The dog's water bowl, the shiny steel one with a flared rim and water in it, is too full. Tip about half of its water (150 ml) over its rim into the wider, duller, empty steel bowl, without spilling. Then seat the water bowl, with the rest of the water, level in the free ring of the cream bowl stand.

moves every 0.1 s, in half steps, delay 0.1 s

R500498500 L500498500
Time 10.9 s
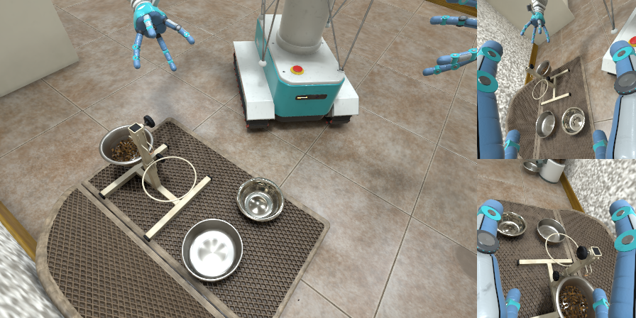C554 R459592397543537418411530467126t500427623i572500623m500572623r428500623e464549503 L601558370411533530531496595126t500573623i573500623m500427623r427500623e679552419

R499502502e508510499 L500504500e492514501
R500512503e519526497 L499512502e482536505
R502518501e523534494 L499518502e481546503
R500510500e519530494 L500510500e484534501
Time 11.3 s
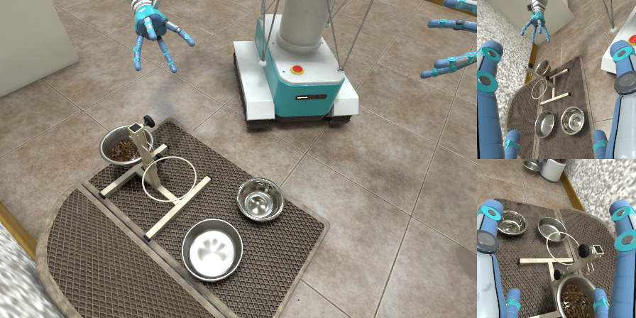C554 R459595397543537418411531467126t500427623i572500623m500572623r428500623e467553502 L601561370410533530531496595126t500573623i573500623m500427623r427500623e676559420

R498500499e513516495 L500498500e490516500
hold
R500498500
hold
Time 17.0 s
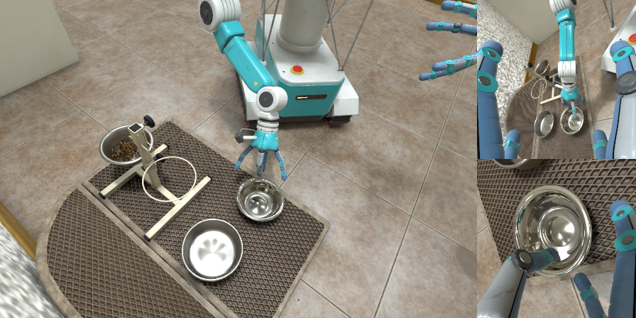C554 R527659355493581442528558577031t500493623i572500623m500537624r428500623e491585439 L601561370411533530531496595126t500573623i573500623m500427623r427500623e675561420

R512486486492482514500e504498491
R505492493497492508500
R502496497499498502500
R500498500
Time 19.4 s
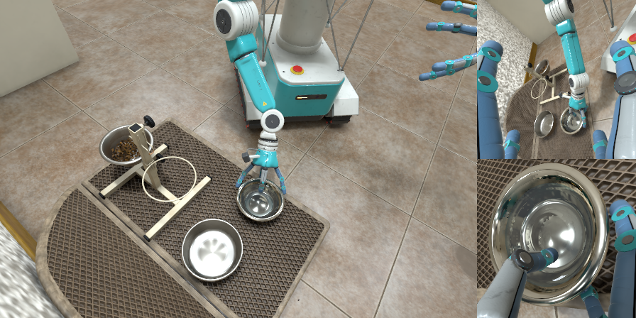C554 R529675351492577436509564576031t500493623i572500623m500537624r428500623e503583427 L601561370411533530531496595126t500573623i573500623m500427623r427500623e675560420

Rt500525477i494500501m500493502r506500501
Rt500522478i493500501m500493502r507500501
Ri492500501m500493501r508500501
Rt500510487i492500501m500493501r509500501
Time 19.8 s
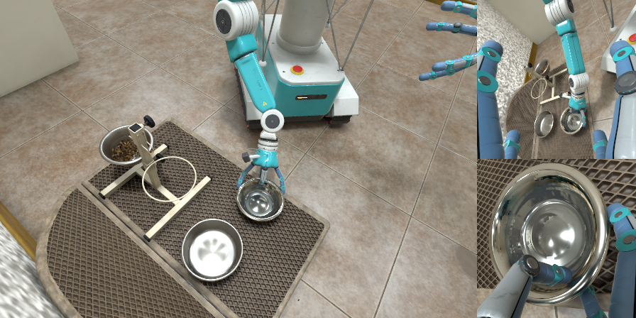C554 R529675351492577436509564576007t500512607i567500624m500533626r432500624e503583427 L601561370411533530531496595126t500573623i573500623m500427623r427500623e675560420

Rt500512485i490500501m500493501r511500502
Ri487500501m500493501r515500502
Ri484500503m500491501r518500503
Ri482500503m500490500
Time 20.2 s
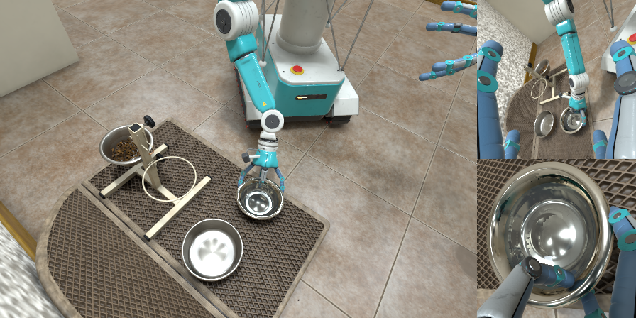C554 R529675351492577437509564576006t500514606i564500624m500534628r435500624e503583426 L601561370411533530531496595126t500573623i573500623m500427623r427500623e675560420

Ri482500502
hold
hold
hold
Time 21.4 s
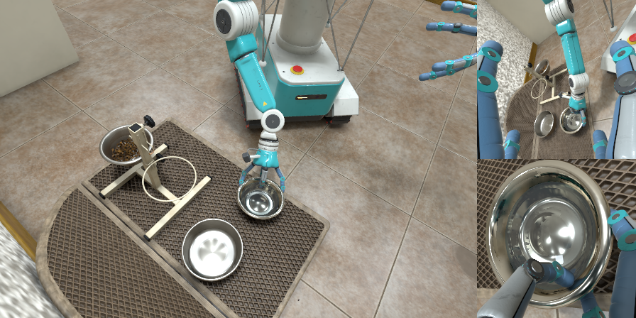C554 R529675351492577437510564576006t500514607i561500624m500533629r436500624e502583427 L601561370411533530531496595126t500573623i573500623m500427623r427500623e675560420

R499476502
R500478500
R500484500
R500490500
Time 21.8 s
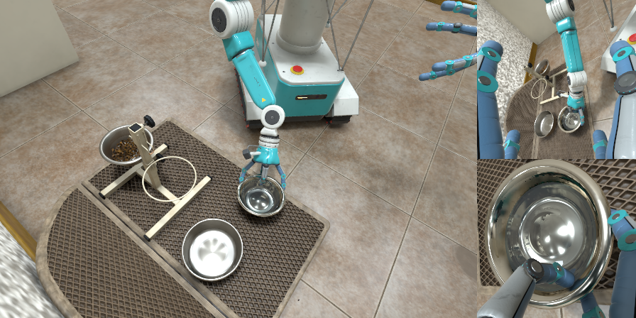C554 R529671351492577437509564576005t500514606i562500623m500533629r436500624e499583430 L601561370411533530531496595126t500573623i573500623m500427623r427500623e675560420

hold
R500494500497500500500
hold
hold
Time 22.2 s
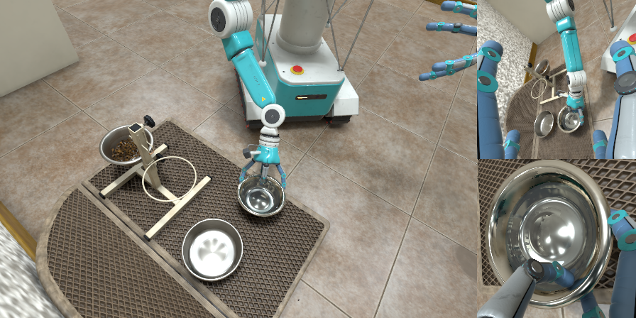C554 R529670351492577436509564576006t500514606i561500623m500533629r436500624e499584430 L601561370411533530531496595126t500573623i573500623m500427623r427500623e675560420

hold
hold
hold
R500496500
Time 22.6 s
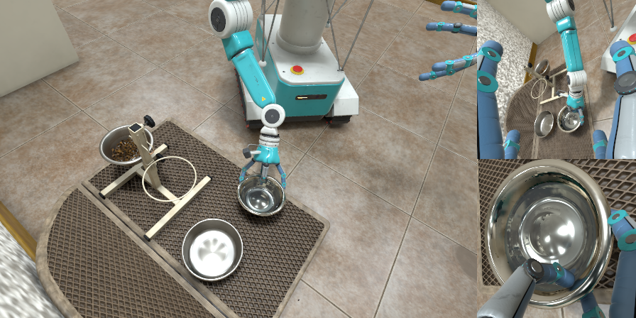C554 R529670351492577436509564576005t500514606i562500623m500533629r436500624e499584430 L601561370411533530531496595126t500573623i573500623m500427623r427500623e675560420

hold
hold
R498492499
R497488498
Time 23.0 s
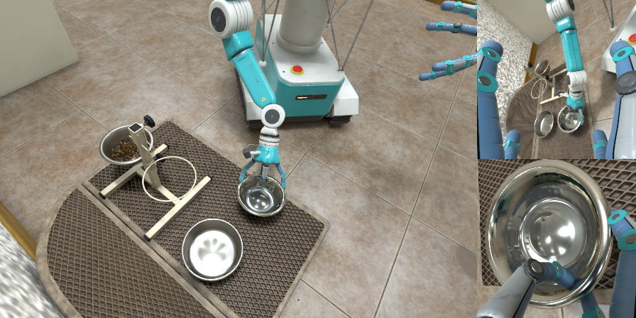C554 R529671351492577436509564576006t500514606i561500623m500533629r436500624e499584430 L601561370411533530531496595126t500573623i573500623m500427623r427500623e675560420

R492484494500502500500
R489478492
R483474486500504500500
R478472482500504500500
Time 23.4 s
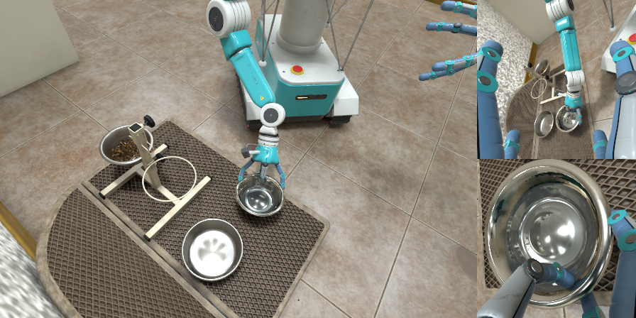C554 R527668350492577437510564576005t500514606i561500623m500533629r436500624e497584431 L601561370411533530531496595126t500573623i573500623m500427623r427500623e675560420

R474468477500506500500
R471468475501506498500
R469468471501506498500
R465470470500508500500
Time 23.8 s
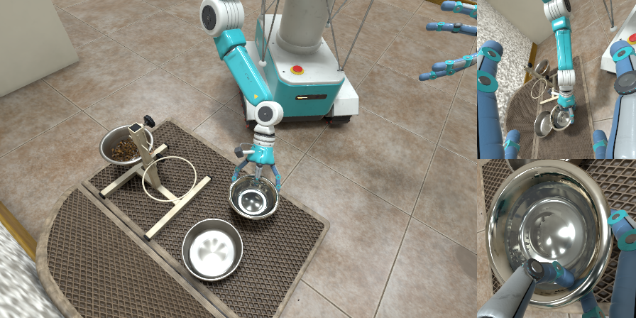C554 R521662344489578438514562577006t500514607i561500623m500533629r436500624e491583429 L601561370411533530531496595126t500573623i573500623m500427623r427500623e675560420

R463474469500508500500
R463478469503506500500e488494482
R464482468503506500500e492494480
R465486470500508500500
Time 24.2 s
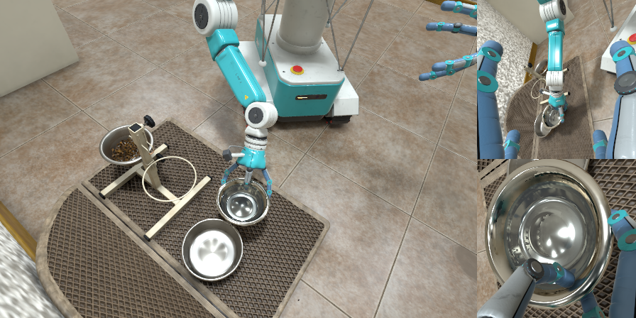C554 R514658338487579440518561577005t500514606i561500623m500533629r436500624e489582426 L601561370411533530531496595126t500573623i573500623m500427623r427500623e675560420

R466492472500508500500
R470492474501506498500
R473494476501506498500
R478494480500504500500
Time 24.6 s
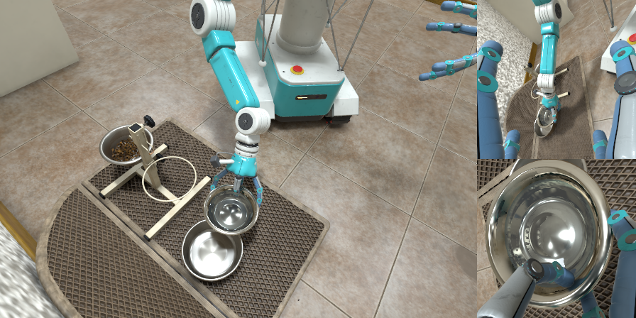C554 R506657331484580443523560577006t500514607i561500623m500533629r436500624e487580419 L601561370411533530531496595126t500573623i573500623m500427623r427500623e675560420

R483494486500504500500
R485494490
R492494494
R495494497
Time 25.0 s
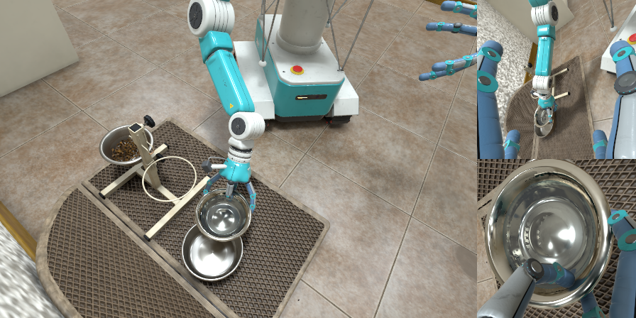C554 R502657328483581444525559577005t500514606i561500623m500533629r436500624e487579417 L601561370411533530531496595126t500573623i573500623m500427623r427500623e675560420

hold
hold
hold
R500496500503500500500
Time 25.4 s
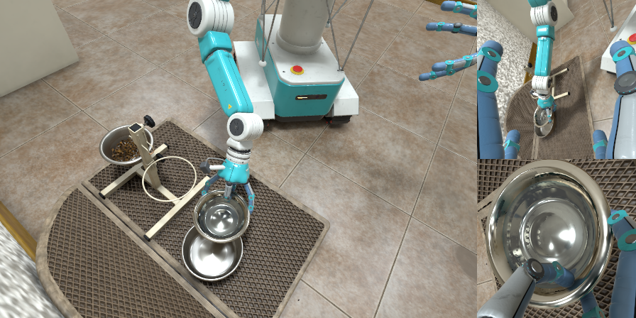C554 R502657328483581444525559577006t500514606i561500623m500533629r436500624e486579417 L601561370411533530531496595126t500573623i573500623m500427623r427500623e675560420

R500496500507500497500
R500496500510500497500
R500496500511500498500
R500496500512500496500
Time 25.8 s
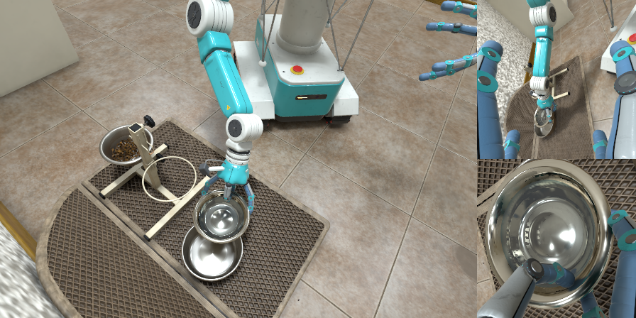C554 R502657328484584449526554580005t500514606i561500623m500533629r436500624e486578414 L601561370411533530531496595126t500573623i573500623m500427623r427500623e675560420

R498496499511500495500
R500494497508500496500
R500494497510500497500
R500494500510500497500
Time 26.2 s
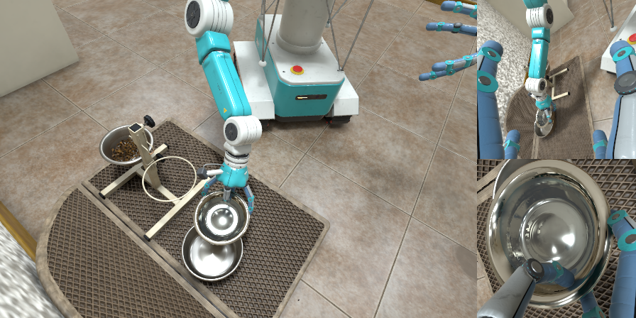C554 R502658328487589456528546584006t500514607i561500623m500533629r436500624e486576411 L601561370411533530531496595126t500573623i573500623m500427623r427500623e675560420

R500492497507500497500
R498494499507500497500
R498494499507500497500
R501494498506500499500
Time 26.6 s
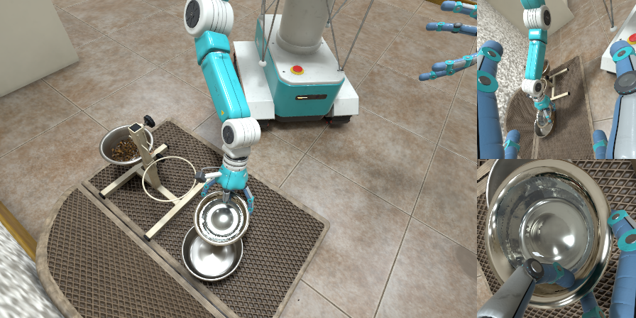C554 R501658327489592463529539587005t500514607i561500623m500533629r436500624e486575408 L601561370411533530531496595126t500573623i573500623m500427623r427500623e675560420

R501492498506500499500
R500492500507500497500
R497492498504500498500
R500492497504500498500
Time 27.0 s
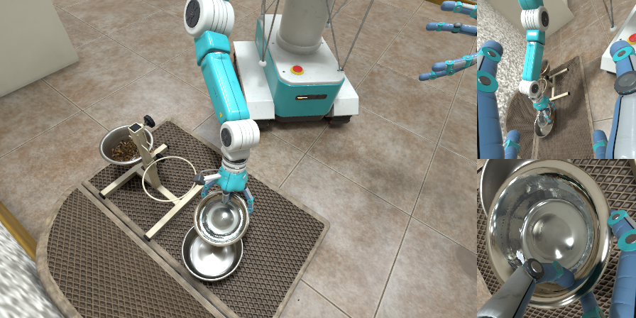C554 R501657327490594467530534589006t500514607i561500623m500533629r436500624e486574406 L601561370411533530531496595126t500573623i573500623m500427623r427500623e675560420

R500492497506500499500
R500492497507500497500
R498494499507500497500
R500492497506500499500
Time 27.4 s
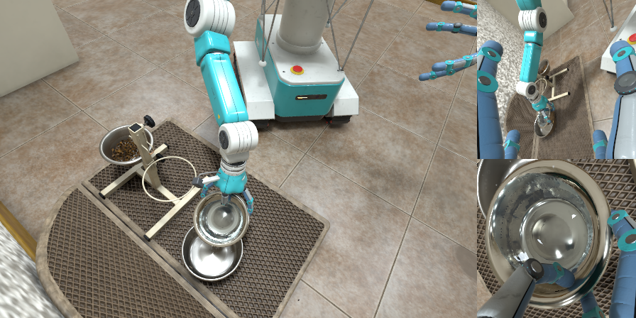C554 R501657327492596472530530591005t500514607i561500623m500533629r436500624e487572404 L601561370411533530531496595126t500573623i573500623m500427623r427500623e675560420

R500492497506500499500
R500492497504500498500
R498492499504500498500
R500490497507500497500
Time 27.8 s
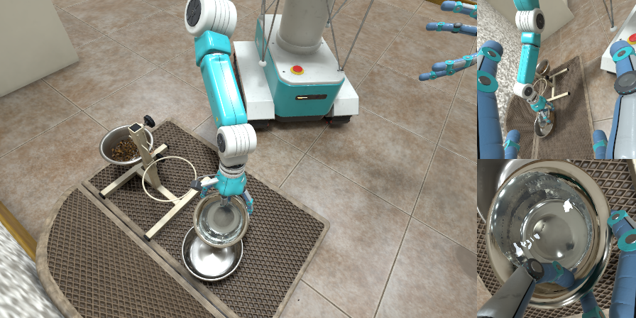C554 R501656326493597476530525592006t500514607i561500623m500533629r436500624e488571401 L601561370411533530531496595126t500573623i573500623m500427623r427500623e675560420

R498490496507500497500
R498492496506500499500
R500492497506500499500
R500492497507500497500
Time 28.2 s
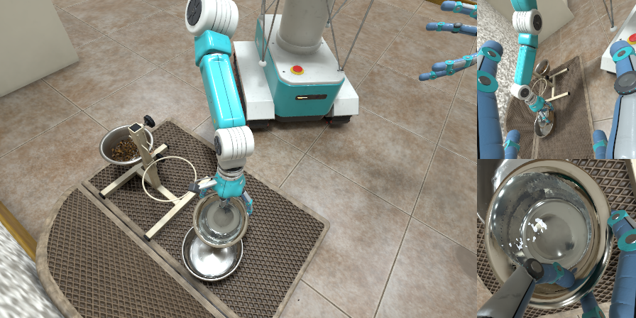C554 R501656326495598481531519593005t500514607i561500623m500533629r436500624e489569398 L601561370411533530531496595126t500573623i573500623m500427623r427500623e675560420

R500492497507500497500
R500490497504500498500
R498492499504500498500
R498492496506500499500
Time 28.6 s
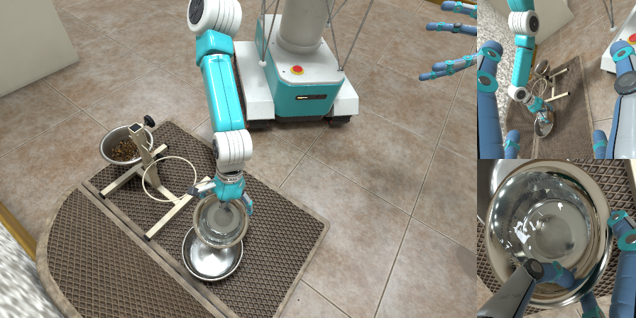C554 R501655325497599486531514594005t500514606i561500623m500533629r437500624e490567395 L601561370411533530531496595126t500573623i573500623m500427623r427500623e675560420

hold
R498494499503500500500
R498494499
R500492497501500498500
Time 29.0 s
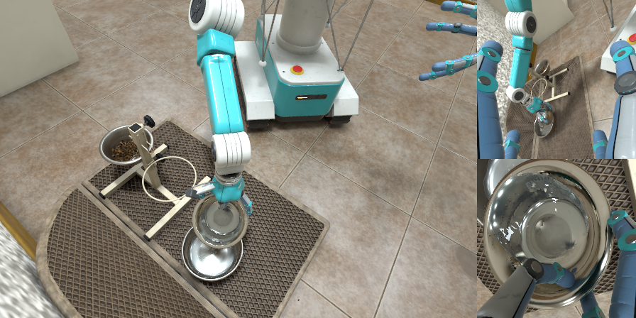C554 R501655325498599490531510594005t500514606i561500623m500533629r436500624e492565392 L601561370411533530531496595126t500573623i573500623m500427623r427500623e675560420

hold
hold
hold
hold
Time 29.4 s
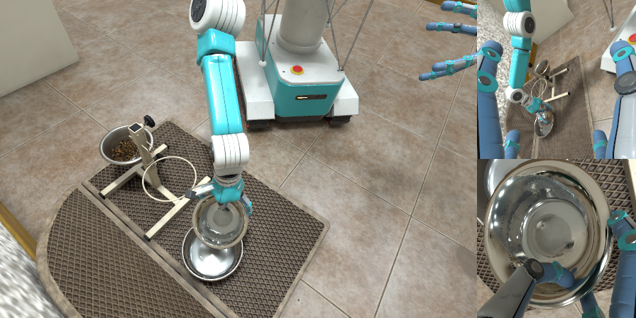C554 R501654325498600491531509595005t500514606i561500623m500533629r437500624e492564391 L601561370411533530531496595126t500573623i573500623m500427623r427500623e675560420

hold
hold
R502496501496500502500
R502500504493500503500
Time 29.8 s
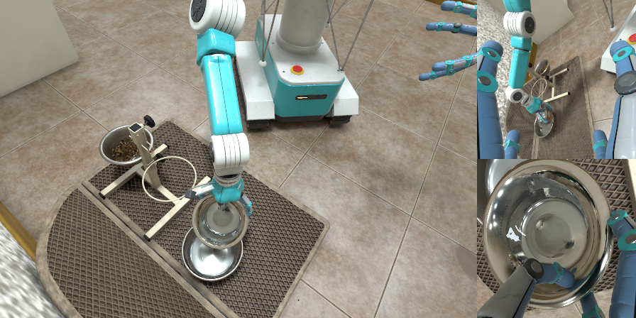C554 R501654325498600491531509595005t500514606i561500623m500532629r436500624e492564392 L601561370411533530531496595126t500573623i573500623m500427623r427500623e675560420

R501504508488500504500
R503504510481500506500
R502504511477500508500
R503504510474500509500
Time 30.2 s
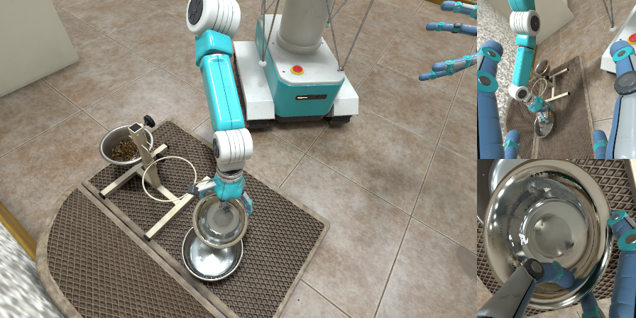C554 R501656326495598482531518593005t500514606i561500623m500532629r437500624e489569398 L601561370411533530531496595126t500573623i573500623m500427623r427500623e675560420

R503506510471500509500
R505504511470502508500
R504496508470502508500
R504486505471504509500
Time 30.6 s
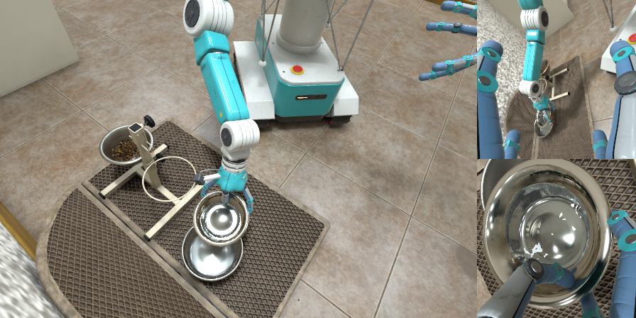C554 R501657327488592463529539587005t500514606i561500623m500532629r436500624e486574408 L601561370411533530531496595126t500573623i573500623m500427623r427500623e675560420

R505478503477508508500
R506470502480512508500e512516528
R506464499484516506500e517512521
R506462499489520505500e516508511
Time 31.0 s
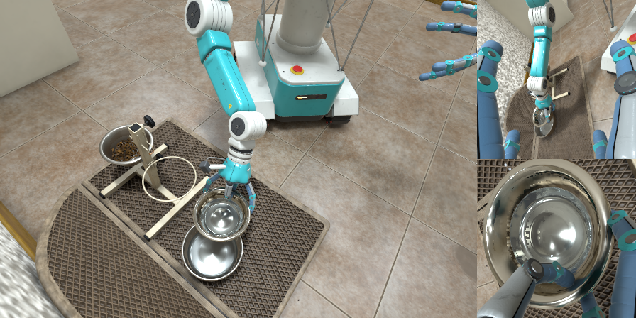C554 R502654327480583448531556577005t500514606i561500623m500532629r437500624e486578415 L601561370411533530531496595126t500573623i573500623m500427623r427500623e675560420

R503456495495522504500e516504501
R504456498499524502500
R501454498500526500500
R497456500500528500500
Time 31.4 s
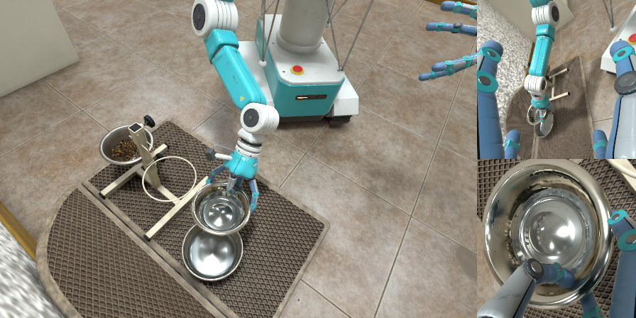C554 R503645327470580448542560569005t500515606i561500623m500532629r436500624e490579417 L601562370411533530531496595126t500573623i573500623m500427623r427500623e675561420

R492458501498530499500
R486460502500532500500
R482466505500534500500
R479470505499532502500
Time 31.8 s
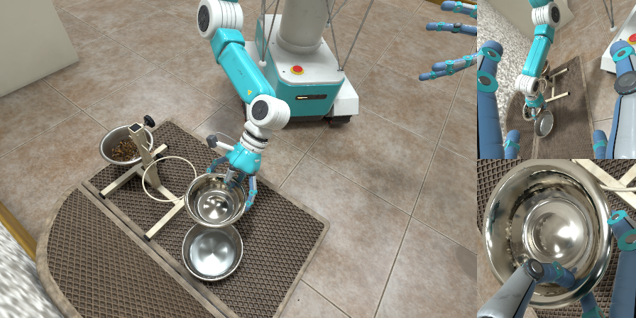C554 R501637328459581457557559557005t500514606i561500623m500532629r437500624e493579415 L601561370411533530531496595126t500573623i573500623m500427623r427500623e675560420

R475478507499532502500
R474484506500534500500
R471490507498534499500
R470492508497532498500
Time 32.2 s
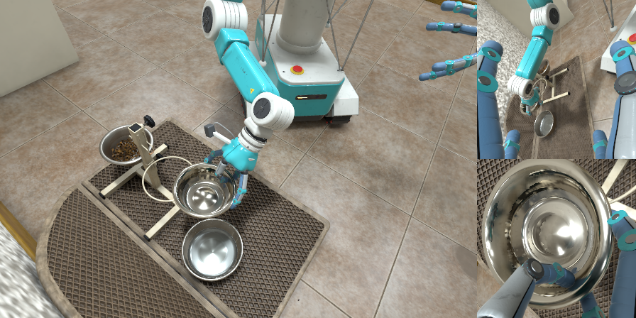C554 R495633329449581470571559539004t500515606i561500623m500532629r436500624e496578412 L601561370411533530531496595126t500573623i573500623m500427623r427500623e675560420

R467494509498530496500
R468494507496528495500
R469492505495528494500
R471492507494526491500
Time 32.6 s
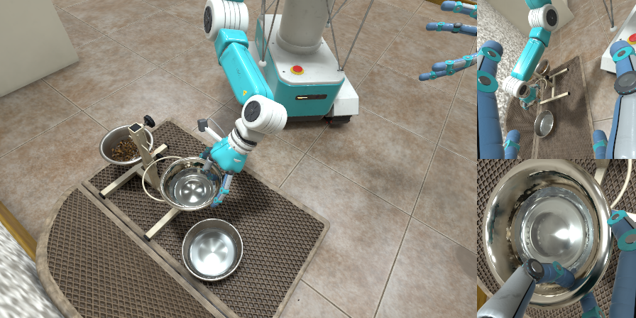C554 R488632331446582480580557520005t500514606i561500623m500532629r437500624e496577410 L601561370411533530531496595126t500573623i573500623m500427623r427500623e675560420

R475492504494522491500
R478492507496520492500
R482492505496516492500
R485492504496514492500
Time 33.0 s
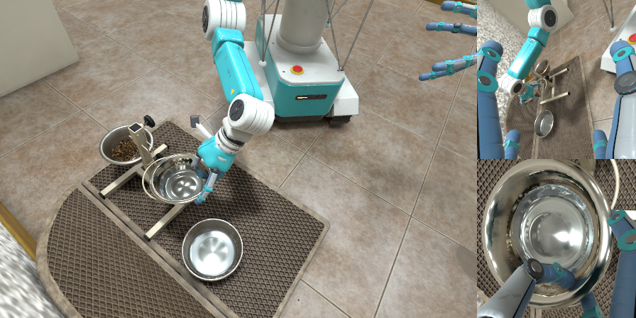C554 R482632332449585486585552504004t500515606i561500623m500532629r436500624e494577411 L601561370411533530531496595126t500573623i573500623m500427623r427500623e675560420

R489492502496510495500
R494494501498506496500
R497496500
hold
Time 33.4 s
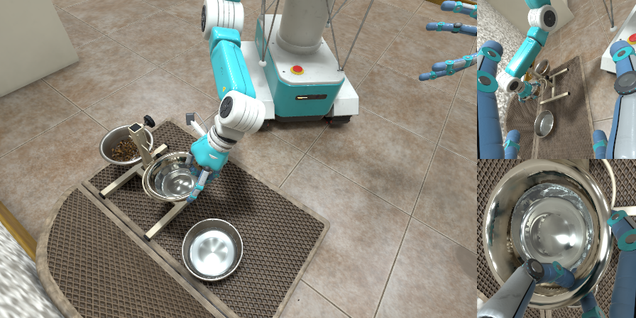C554 R481631333452587487588548498005t500514606i561500623m500532629r437500624e494577411 L601561370411533530531496595126t500573623i573500623m500427623r427500623e675560420

hold
hold
hold
hold
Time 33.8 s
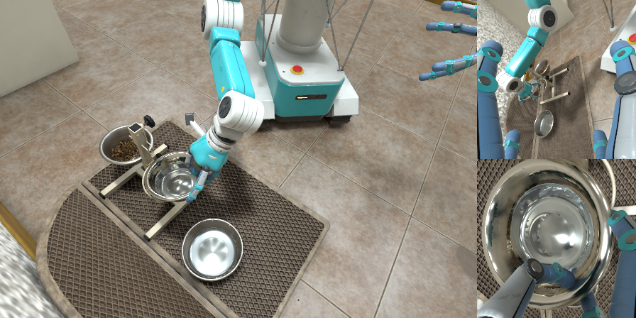C554 R480631333452587487588548498005t500515606i561500623m500532629r436500624e494577411 L601561370411533530531496595126t500573623i573500623m500427623r427500623e675560420

hold
hold
hold
hold
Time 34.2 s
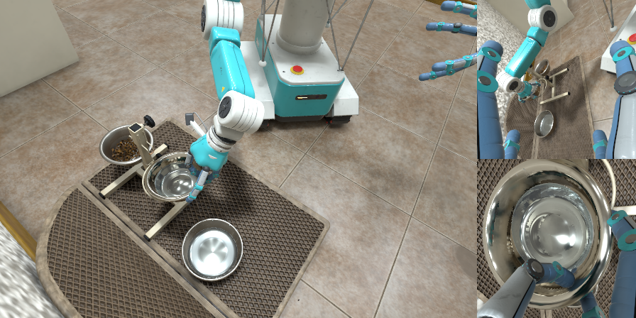C554 R480631333452587487588548498005t500514606i561500623m500532629r437500624e494577411 L601561370411533530531496595126t500573623i573500623m500427623r427500623e675560420

hold
hold
hold
hold
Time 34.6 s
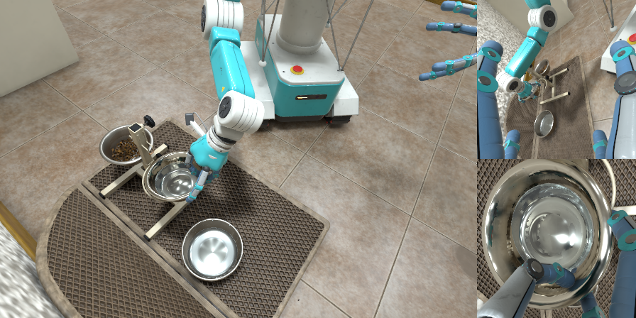C554 R480631333452587487588548498005t500515606i561500623m500532629r437500624e494577411 L601561370411533530531496595126t500573623i573500623m500427623r427500623e675560420

hold
hold
hold
hold
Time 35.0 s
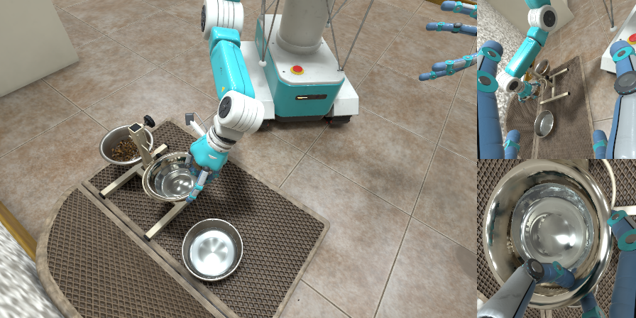C554 R480631333452587487588548498005t500514606i561500623m500532629r437500624e494577411 L601561370411533530531496595126t500573623i573500623m500427623r427500623e675560420

hold
hold
hold
hold
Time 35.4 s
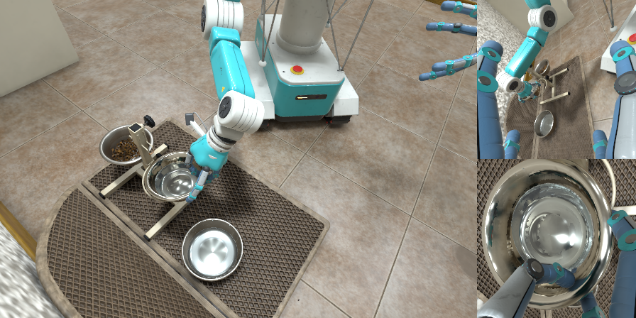C554 R480631333452587487588548498005t500515606i561500623m500532629r437500624e494577411 L601561370411533530531496595126t500573623i573500623m500427623r427500623e675560420

hold
hold
hold
hold
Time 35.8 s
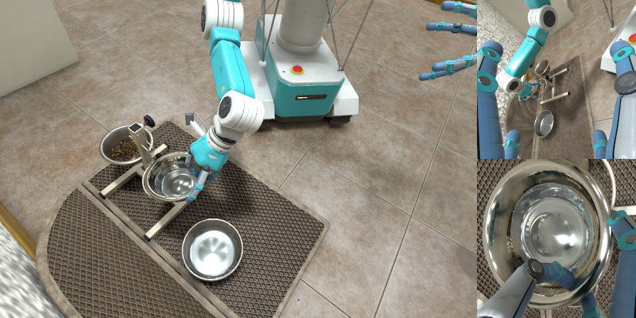C554 R480631333452587487588548498005t500514606i561500623m500532629r437500624e494577411 L601561370411533530531496595126t500573623i573500623m500427623r427500623e675560420

hold
hold
hold
hold
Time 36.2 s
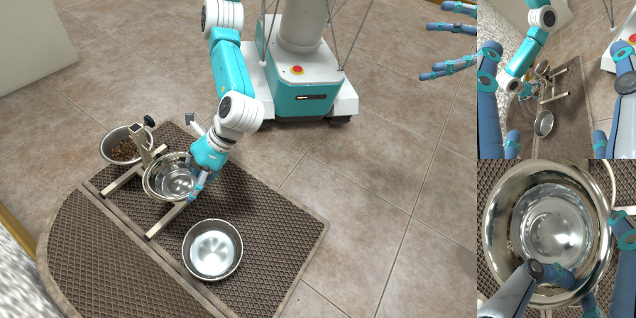C554 R480631333452587487588548498004t500515606i561500623m500532629r437500624e494577411 L601561370411533530531496595126t500573623i573500623m500427623r427500623e675560420

hold
hold
hold
hold
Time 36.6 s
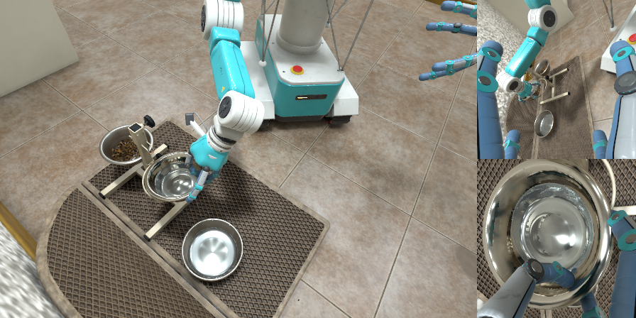C554 R480631333452587487588548498005t500514606i561500623m500532629r437500624e494577411 L601561370411533530531496595126t500573623i573500623m500427623r427500623e675560420

hold
hold
hold
hold
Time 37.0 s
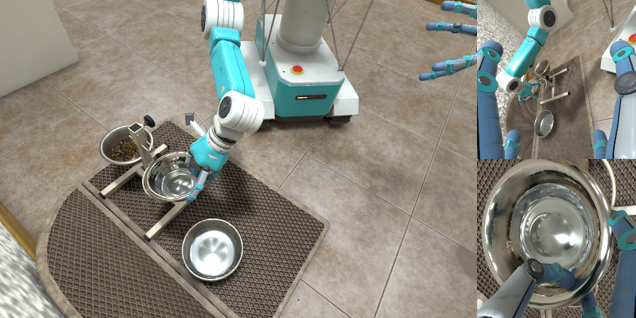C554 R480631333452587487588548498004t500515606i561500623m500532629r437500624e494577411 L601561370411533530531496595126t500573623i573500623m500427623r427500623e675560420

hold
hold
hold
hold
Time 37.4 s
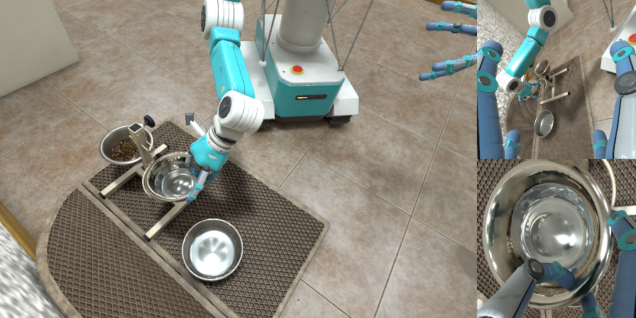C554 R480631333452587487588548498005t500514606i561500623m500532629r437500624e494577411 L601561370411533530531496595126t500573623i573500623m500427623r427500623e675560420

hold
hold
hold
hold
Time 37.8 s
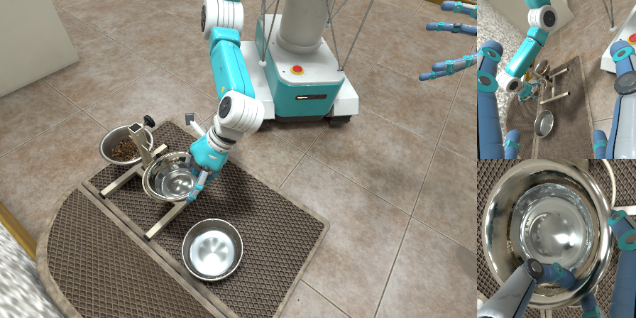C554 R480631333452587487588548498004t500515606i561500623m500532629r437500624e494577411 L601561370411533530531496595126t500573623i573500623m500427623r427500623e675560420

hold
hold
hold
hold
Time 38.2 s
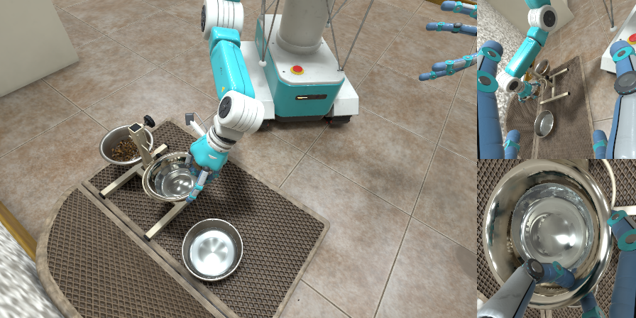C554 R480631333452587487588548498005t500514606i561500623m500532629r437500624e494577411 L601561370411533530531496595126t500573623i573500623m500427623r427500623e675560420

hold
hold
hold
hold
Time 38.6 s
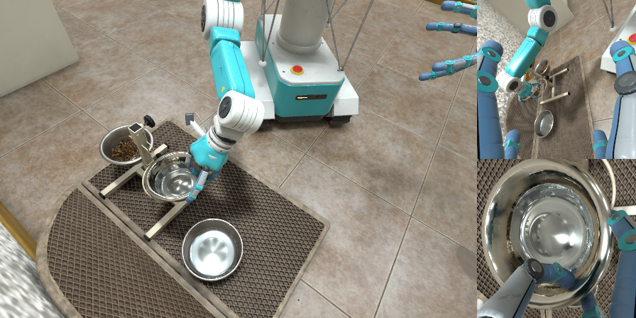C554 R480631333452587487588548498004t500515606i561500623m500532629r437500624e494577411 L601561370411533530531496595126t500573623i573500623m500427623r427500623e675560420

hold
hold
hold
hold
